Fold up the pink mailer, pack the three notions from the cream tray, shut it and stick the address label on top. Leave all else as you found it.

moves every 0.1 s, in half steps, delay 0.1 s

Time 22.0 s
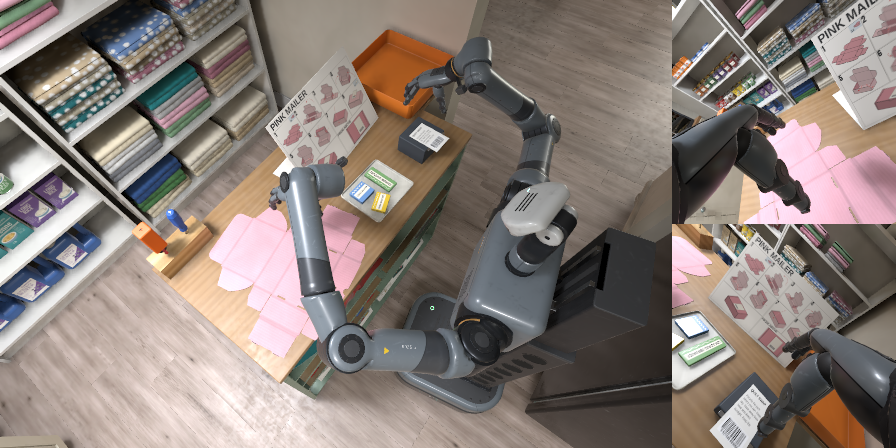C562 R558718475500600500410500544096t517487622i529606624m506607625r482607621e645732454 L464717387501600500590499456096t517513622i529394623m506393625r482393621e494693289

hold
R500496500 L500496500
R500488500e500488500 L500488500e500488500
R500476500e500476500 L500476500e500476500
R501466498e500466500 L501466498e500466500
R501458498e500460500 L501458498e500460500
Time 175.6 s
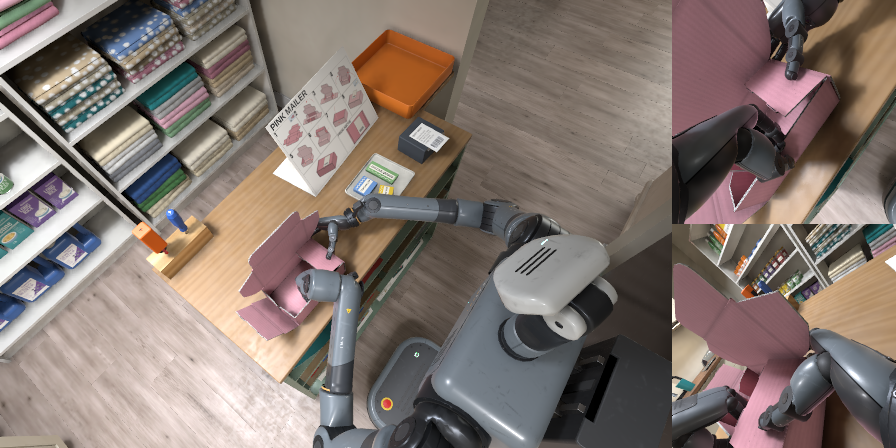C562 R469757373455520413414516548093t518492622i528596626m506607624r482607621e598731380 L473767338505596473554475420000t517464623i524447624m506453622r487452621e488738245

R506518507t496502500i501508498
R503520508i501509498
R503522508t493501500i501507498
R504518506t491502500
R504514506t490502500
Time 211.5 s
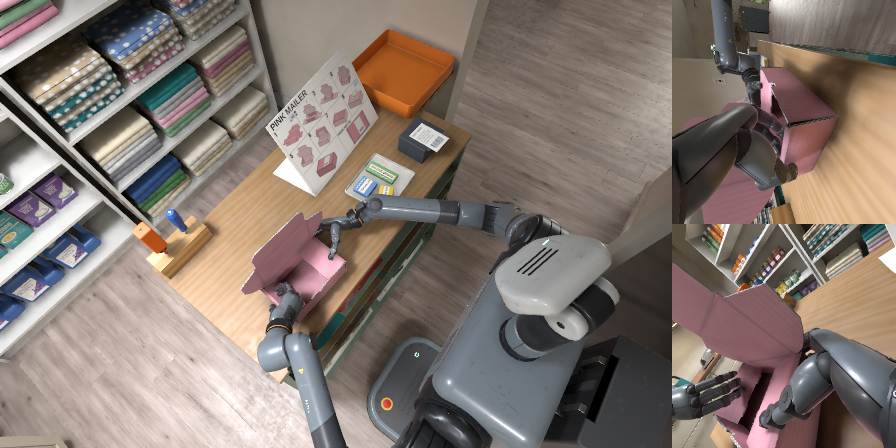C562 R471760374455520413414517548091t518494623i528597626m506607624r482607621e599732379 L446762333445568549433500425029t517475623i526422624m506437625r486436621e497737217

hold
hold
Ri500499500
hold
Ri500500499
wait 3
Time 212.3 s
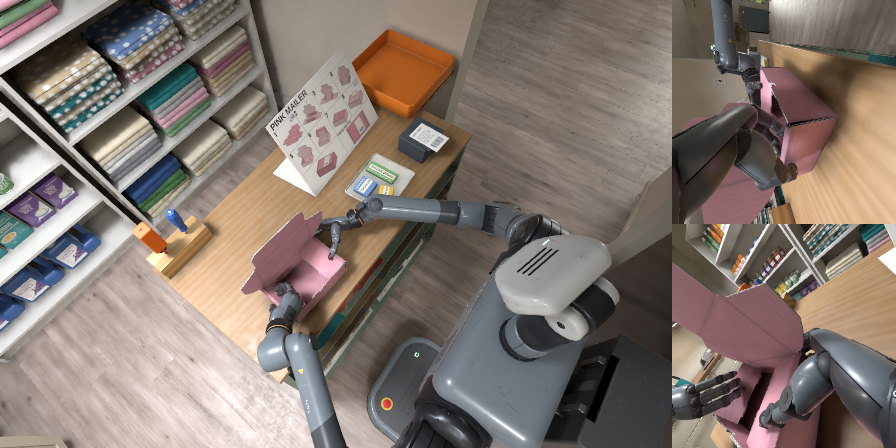C562 R471760374455520413414517548091t518494623i528597625m506607624r482607621e599732379 L446762333445568549433500425029t517475623i526422624m506437625r486436621e497737217

Ri500499501
Ri500498501
Ri500497501
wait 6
Ri500497501
hold
hold
Ri500498500
Rt488502499
Ri500499500
hold
hold
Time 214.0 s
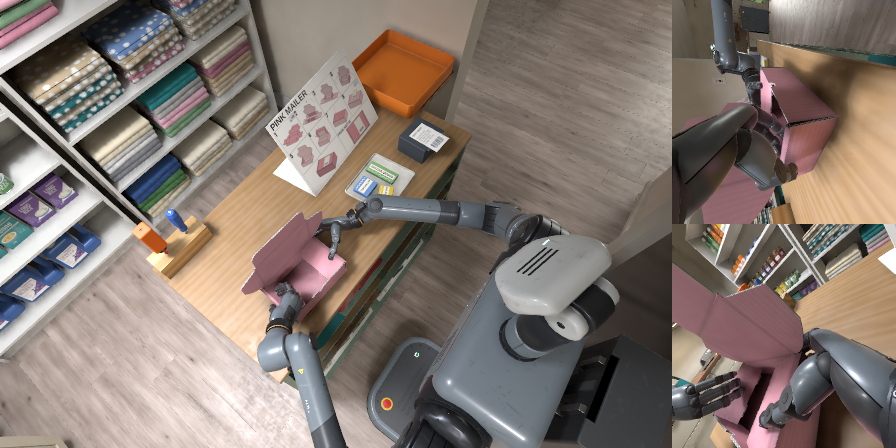C562 R471760374455520413414517548091t518494623i528597625m506607624r482607621e599732379 L446762333445568549433500425029t517475623i526422624m506437625r486436621e497737217

hold
hold
hold
Ri500499500
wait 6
Ri500498500
Ri500498501
hold
Rt487502499i500497501
hold
Ri500498500
Rt487501498i500499500
hold
Ri500499500
Rt487502499i500499500
Ri500499500
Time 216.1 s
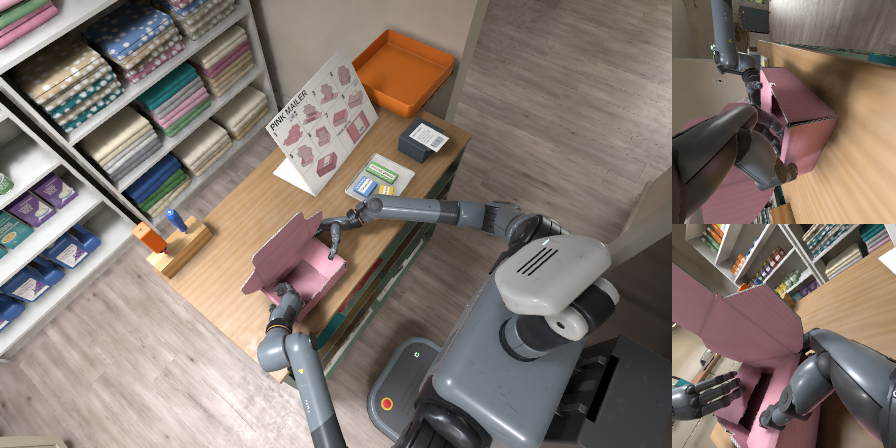C562 R471760374455520413414517548091t518494623i528597626m506607624r482607621e599732379 L446762333445568549433500425029t517475623i526422624m506437625r486436621e497737217

Rt487501499i500499500
Ri500499500
Rt487500498
Rt487501498
hold
Rt487501499
Ri500498501
hold
Rt487500498
hold
Rt487501498
Ri500499500
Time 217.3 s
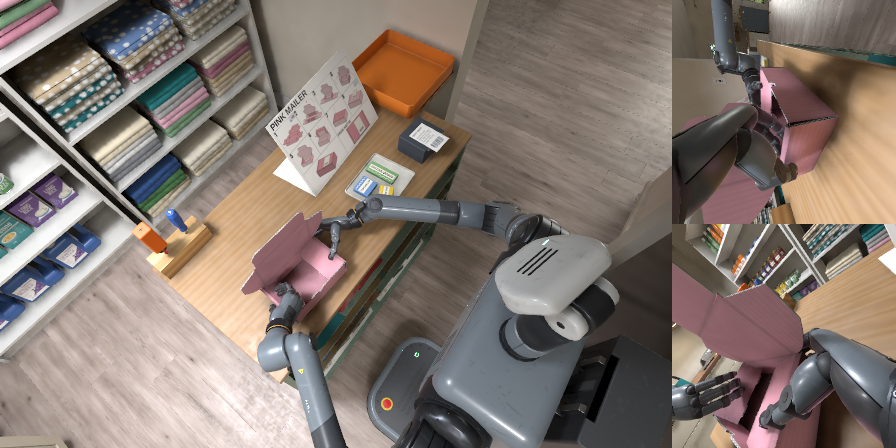C562 R471760374455520413414517549092t518494623i528596626m506607624r482607621e599732379 L446762333445568549433500425029t517475623i526422624m506437625r486436621e497737217

hold
Rt487502499i500500499
hold
Ri500501500
Rt487501498i500500501
hold
Ri501506498
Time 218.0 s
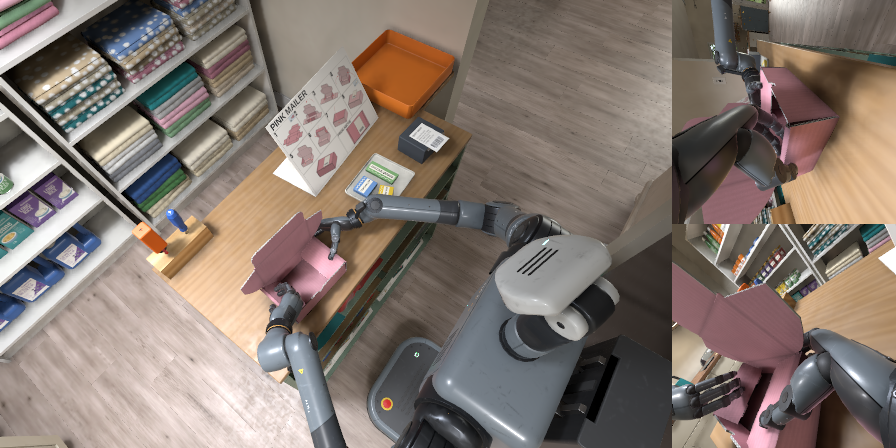C562 R471760374455520413414517548092t518494623i528598626m506607624r482607621e599732379 L446762333445568549433500425029t517475623i526422624m506437625r486436621e497737217

Ri501506498
Rt487500499i501508498
hold
Ri500503499
hold
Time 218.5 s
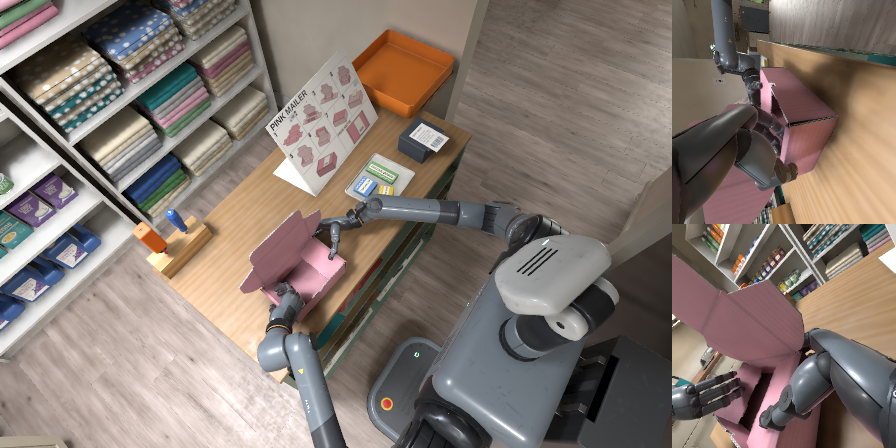C562 R471760374455520413414517548096t518494623i529606623m506607624r482607621e599732379 L446762333445568549433500425029t517475623i526422624m506437625r486436621e497737217

hold
Ri500499500
Ri500498501
Ri500497501
hold
Rt488501499i500500499
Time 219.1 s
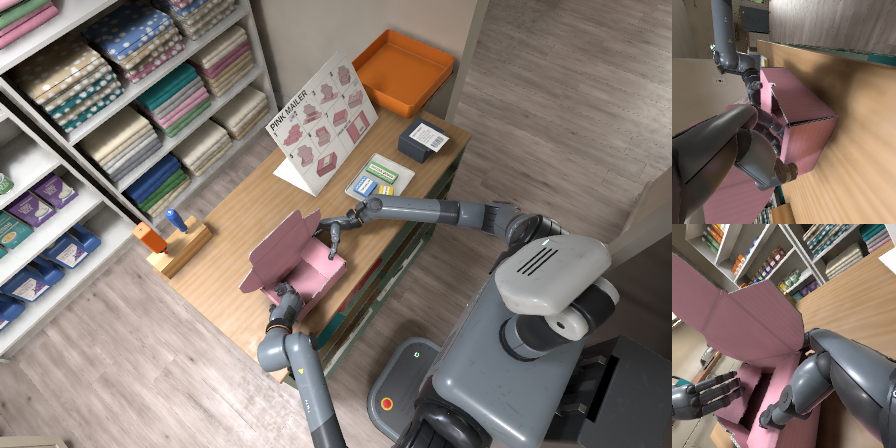C562 R471760374455520413414517548096t518494623i529605624m506607624r482607621e599732379 L446762333445568549433500425029t517475623i526422624m506437625r486436621e497737217

Rt488502499i500499500
hold
hold
Ri500498501
Rt488502499i500497501
Rt488503499i500496501
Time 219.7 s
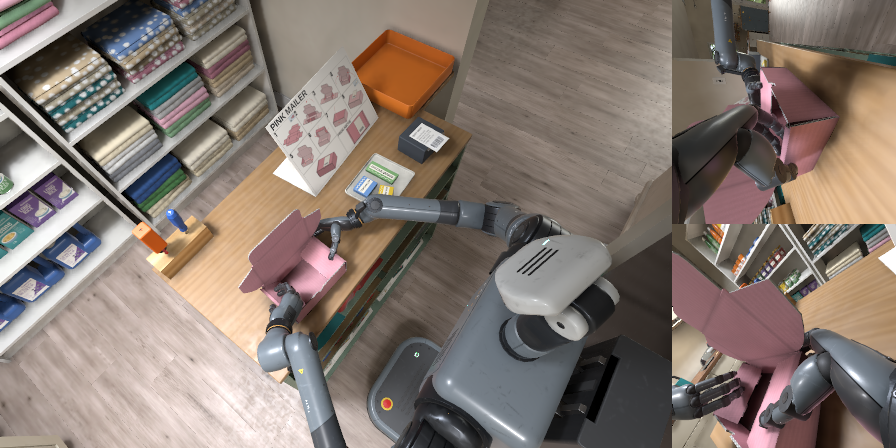C562 R471760374455520413414517548094t518494623i529602624m506607624r482607621e599732379 L446762333445568549433500425029t517475623i526422624m506437625r486436621e497737217

hold
Ri500497501
hold
Ri500497501
hold
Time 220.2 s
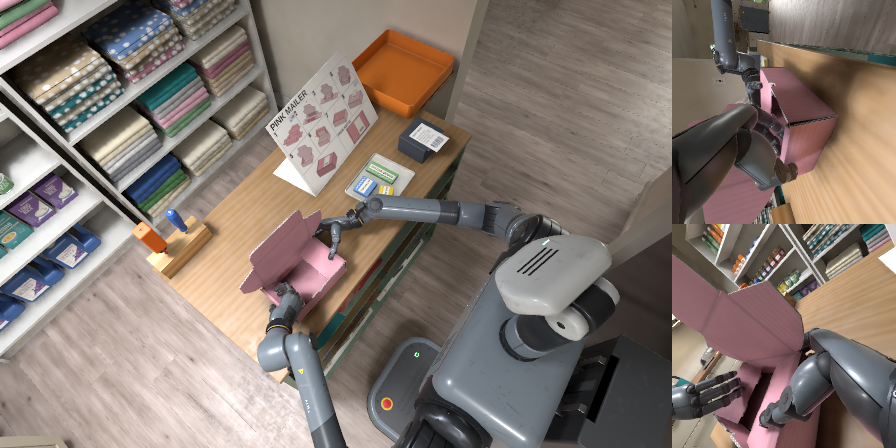C562 R471760374455520413414517548092t517495623i528599625m506607624r482607621e599732379 L446762333445568549433500425029t517475623i526422624m506437625r486436621e497737217

Rt489502499i500497501
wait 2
Rt490502499i500499500
hold
Ri500500499
Rt490502500i500499500
Ri500499500
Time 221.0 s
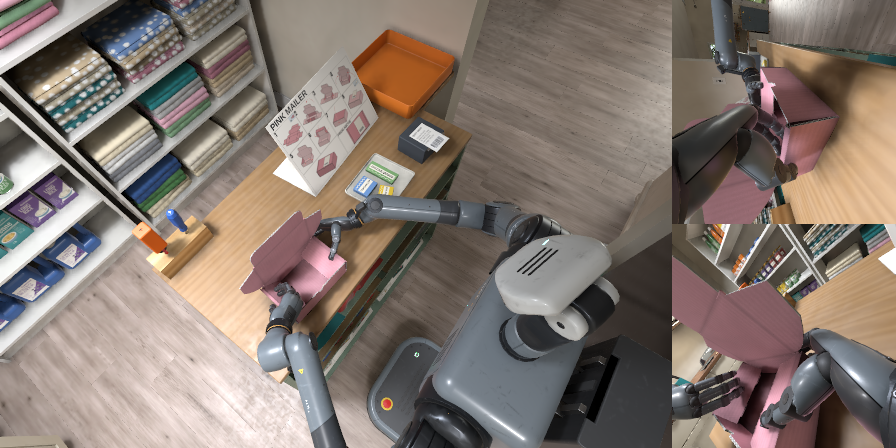C562 R471760374455521413414517548092t517495623i528599625m506607624r482607621e599732379 L446762333445568549433500425029t517475623i526422624m506437625r486436621e497737217

Rt491502500
Rt491502499
Rt491501498i500498501
hold
Rt491501499i500497501
hold
Rt492500499i500499500
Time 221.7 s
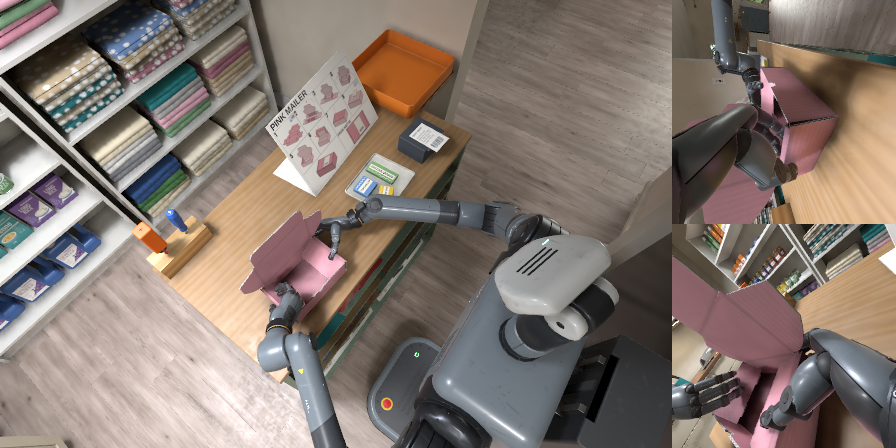C562 R471760374455521413414517548092t517494623i528598626m506607624r482607621e599732379 L446762333445568549433500425029t517475623i526422624m506437625r486436621e497737217

Rt492499498
L494504499
Rt492499499
hold
Ri500500501 L494502499
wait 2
Ri500501499 L496504500500500500500
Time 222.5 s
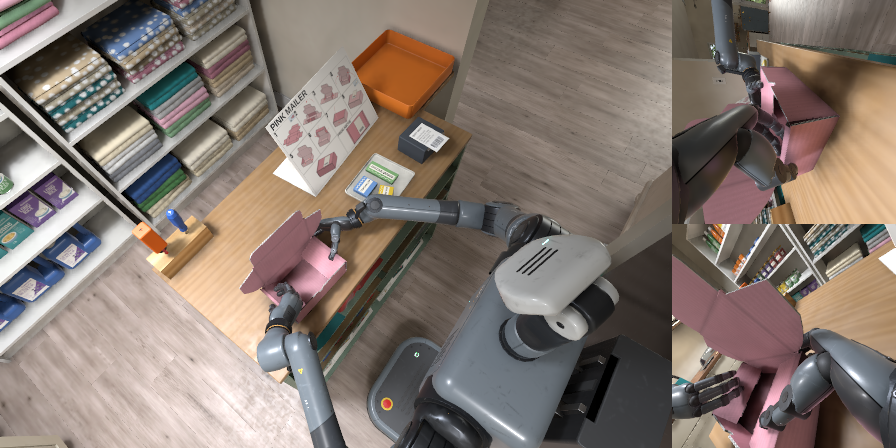C562 R471760374455521413414517548093t517494623i528599626m506607624r482607621e599732379 L446762333445568549433500425029t517475623i526422624m506438625r486436621e497736217

Ri500502499
Ri500503498
hold
Ri500501500
Ri500500501
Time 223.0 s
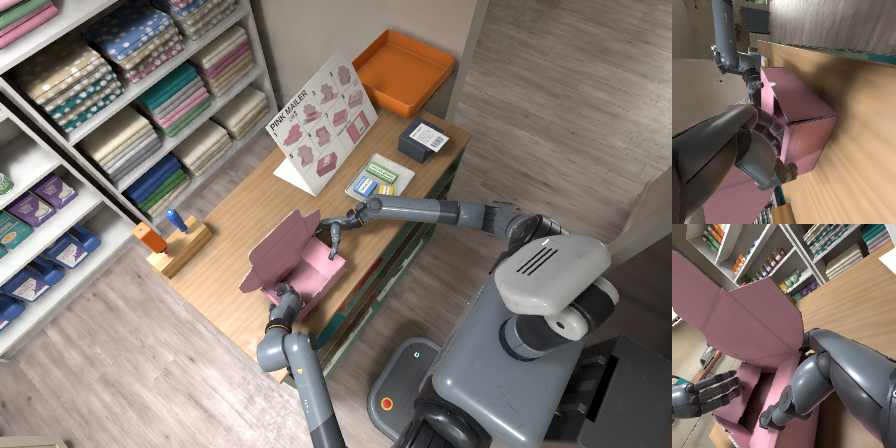C562 R471760374455521413414517548094t518494623i529602624m506607624r482607621e599732379 L446762333445568549433500426028t517475623i526423624m506438625r486436621e497736217

Rt492500499i500497501
Ri500496501
Ri500496501
hold
hold
Ri500497500
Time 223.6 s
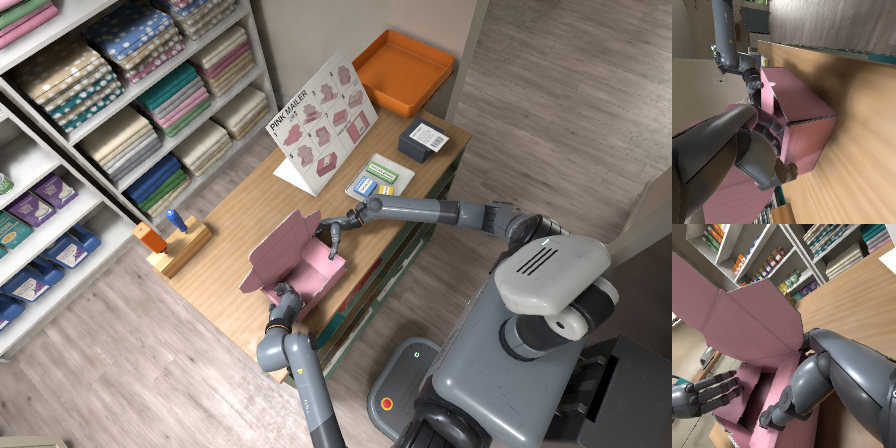C562 R471760374455521413414517548093t518494623i528599625m506607624r482607621e599732379 L446762333445568549433500426028t517475623i526423624m506438625r486436621e497736217

hold
hold
Ri500498501
Ri500497501
hold
Ri500496501
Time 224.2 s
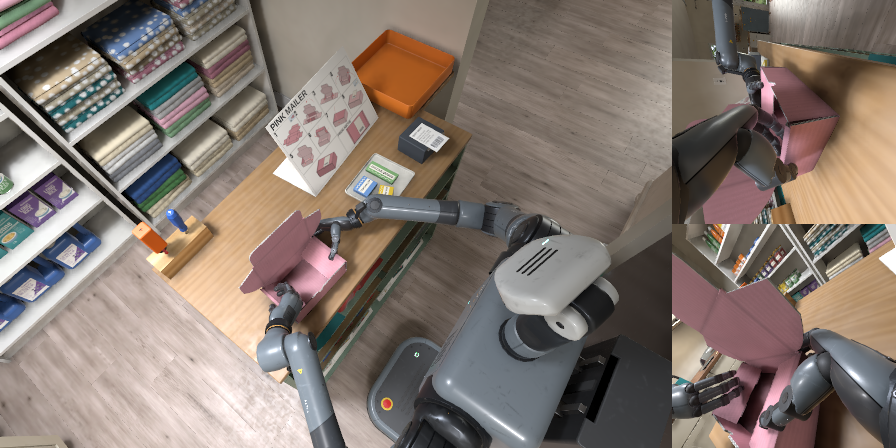C562 R471760374455521413414517548093t518494623i528598625m506607624r482607621e599732379 L446762333445568549433500426028t517475623i526423624m506438625r486436621e497736217

hold
hold
hold
hold
Ri500498500
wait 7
Ri500497501
hold
hold
hold
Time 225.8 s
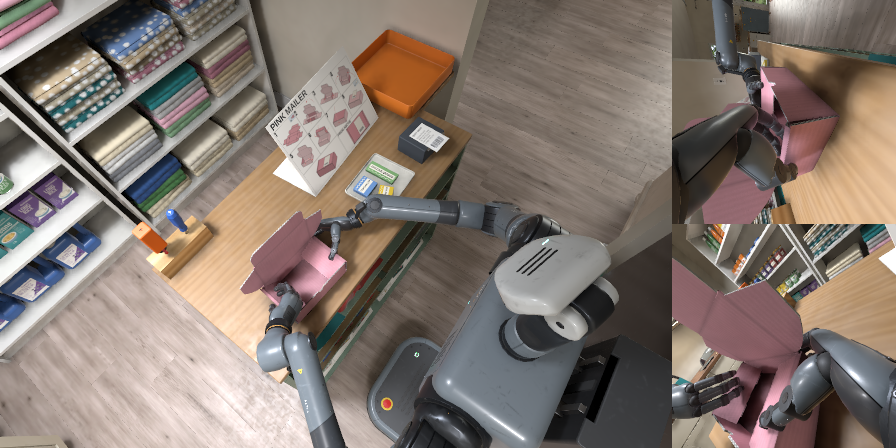C562 R471760374455521413414517548092t518494623i528597626m506607624r482607621e599732379 L446762333445568549433500426028t517475623i526423624m506438625r486436621e497736217

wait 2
Ri500498500
hold
Ri500499500
hold
Rt493500499
hold
Lt500499501i500500501m500494500
Rt492499499 Lt502489501i499505500m500493499
Li499506501
Ri500498500 Li499513498m500496500
